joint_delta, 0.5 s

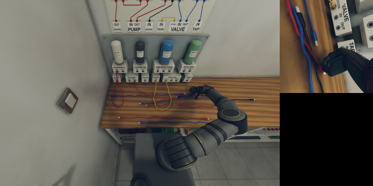R joints 72 73 54 73 -52 23 -47, 553 -342 844, 11 -37 -92, 93 36 -4, 0, tips 14 37 100, 19 48 104, 5 48 103. Torso joints 572. Base. Head 0 52. Camera 15 158 1537, 61 0 -79, 0 -100 0

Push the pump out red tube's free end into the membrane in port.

R544584574487519479393523t498483505i501507502m501507502 B500500500
